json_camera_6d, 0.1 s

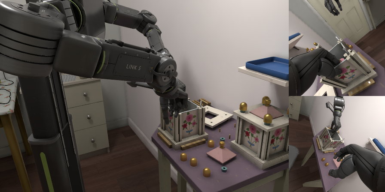R 76 60 733, 6 92 38, 48 -36 80, 33, tips 13 16 105, 20 62 105, 5 62 105, -8 34 56, -17 33 50. L 127 32 1036, 13 96 25, -43 -18 89, 1, tips 12 -31 104, 20 -44 105, 5 -45 105, -8 -35 50, -18 -34 46. Base. Camera 555, -6 -93 -37
{"right": {"position": [0.076, 0.060, 0.733], "rotation": [-0.875, -0.129, 0.466, 0.480, -0.360, 0.800], "gripper": 0.033, "thumb": [0.013, 0.016, 0.105], "index": [0.020, 0.062, 0.105], "middle": [0.005, 0.062, 0.105], "ring": [-0.008, 0.034, 0.056], "little": [-0.017, 0.033, 0.050]}, "left": {"position": [0.127, 0.032, 1.036], "rotation": [-0.894, 0.220, -0.390, -0.429, -0.177, 0.886], "gripper": 0.001, "thumb": [0.012, -0.031, 0.104], "index": [0.020, -0.044, 0.105], "middle": [0.005, -0.045, 0.105], "ring": [-0.008, -0.035, 0.050], "little": [-0.018, -0.034, 0.046]}, "base": [0.000, 0.000, 0.000]}

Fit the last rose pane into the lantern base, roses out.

{"right": {"position": [0.076, 0.060, 0.733], "rotation": [-0.875, -0.129, 0.466, 0.479, -0.360, 0.800], "gripper": 0.033, "thumb": [0.013, 0.016, 0.105], "index": [0.020, 0.062, 0.105], "middle": [0.005, 0.061, 0.105], "ring": [-0.008, 0.034, 0.056], "little": [-0.017, 0.033, 0.050]}, "left": {"position": [0.127, 0.032, 1.036], "rotation": [-0.894, 0.221, -0.390, -0.430, -0.177, 0.886], "gripper": 0.000, "thumb": [0.011, -0.031, 0.104], "index": [0.019, -0.042, 0.104], "middle": [0.005, -0.044, 0.104], "ring": [-0.008, -0.035, 0.050], "little": [-0.018, -0.034, 0.046]}, "base": [0.000, 0.000, 0.000]}
